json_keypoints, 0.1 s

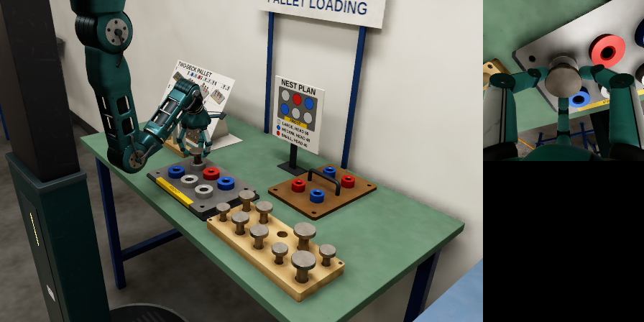R 388 60 909, 0 0 -100, -85 -53 0, 52, tips 0 -34 152, 30 17 152, -30 17 152. Base. Camera -387 -977 1511, 62 65 -45, 73 -68 1
{"arm": {"points": [388.1, 60.0, 1028.9, 418.7, 79.4, 909.0, 357.8, 41.6, 908.8], "thumb": [0.0, -34.1, 151.9], "index": [29.6, 17.1, 151.9], "middle": [-29.5, 17.0, 152.0]}, "base": [0.0, 0.0, 0.000]}

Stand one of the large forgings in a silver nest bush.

{"arm": {"points": [388.3, 60.0, 1029.8, 419.4, 79.8, 909.9, 357.1, 41.2, 909.8], "thumb": [0.0, -35.1, 151.9], "index": [30.5, 18.1, 151.9], "middle": [-30.5, 18.1, 152.0]}}
